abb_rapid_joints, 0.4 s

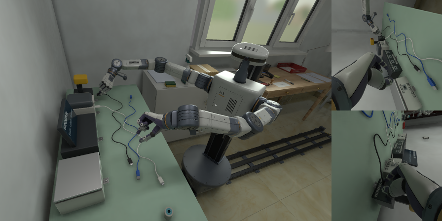R joints 110 75 -112 52 142 -55 -120, 621 -650 53, 65 -30 -70, 42 91 0, 4, tips 15 33 124, 16 60 126, 7 45 63, -10 43 56, -22 42 51. L joints 98 -2 -64 30 108 -66 -102, 749 -90 170, 64 -30 -71, 42 91 0, 17, tips 15 -25 124, 15 -69 125, 6 -44 74, -10 -40 66, -22 -39 59. Torso joints 525. Base. Camera 1059 264 638, -64 -51 -58, -68 73 11
T_ROB_R: MoveAbsJ [109.7,74.5,-112.3,52.3,142.4,-54.6,-119.7], vmax, fine, tool0;
T_ROB_R: g_MoveTo 3.9;
T_ROB_R: Set_thumb [15.3,33.4,124.2];
T_ROB_R: Set_index [15.5,59.8,125.6];
T_ROB_R: Set_middle [6.5,44.8,62.7];
T_ROB_R: Set_ring [-9.8,42.6,55.7];
T_ROB_R: Set_little [-22.1,42.3,50.6];
T_ROB_L: MoveAbsJ [97.6,-2.0,-63.9,29.5,107.8,-66.5,-102.2], vmax, fine, tool0;
T_ROB_L: g_MoveTo 16.8;
T_ROB_L: Set_thumb [15.0,-24.6,124.1];
T_ROB_L: Set_index [15.4,-69.1,125.4];
T_ROB_L: Set_middle [6.2,-43.7,74.3];
T_ROB_L: Set_ring [-9.9,-40.1,65.8];
T_ROB_L: Set_little [-21.7,-38.9,59.3];
Set_torso [524.8];
Set_base [0.0,0.0,0.0];

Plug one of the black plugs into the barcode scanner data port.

T_ROB_R: MoveAbsJ [108.1,72.5,-111.5,48.5,144.3,-56.1,-121.7], vmax, fine, tool0;
T_ROB_R: g_MoveTo 0.0;
T_ROB_R: Set_thumb [16.0,42.7,121.5];
T_ROB_R: Set_index [16.6,51.1,122.8];
T_ROB_R: Set_middle [6.5,44.1,63.1];
T_ROB_R: Set_ring [-9.9,42.8,55.5];
T_ROB_R: Set_little [-21.8,42.3,50.6];
T_ROB_L: MoveAbsJ [97.6,-2.0,-63.9,29.6,107.8,-66.5,-102.1], vmax, fine, tool0;
T_ROB_L: g_MoveTo 16.6;
T_ROB_L: Set_thumb [14.8,-24.7,124.1];
T_ROB_L: Set_index [15.0,-68.8,125.5];
T_ROB_L: Set_middle [5.8,-43.8,73.6];
T_ROB_L: Set_ring [-10.1,-40.6,66.0];
T_ROB_L: Set_little [-21.1,-38.8,59.8];
